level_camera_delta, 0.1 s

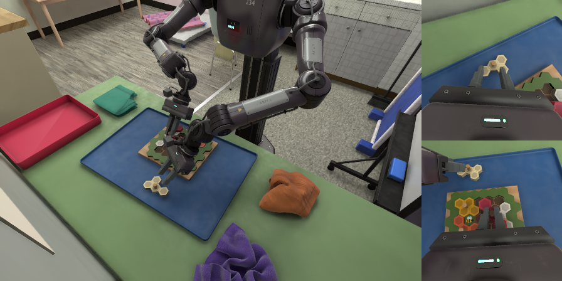R -154 622 629, -35 76 -56, -85 0 53, 11. L -153 642 440, -61 73 -30, -43 0 90, 36. Base. Camera 710, 1 73 69, 100 -1 0

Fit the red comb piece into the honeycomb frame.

R509509499500502500489 L500500501500500500500 B500500500
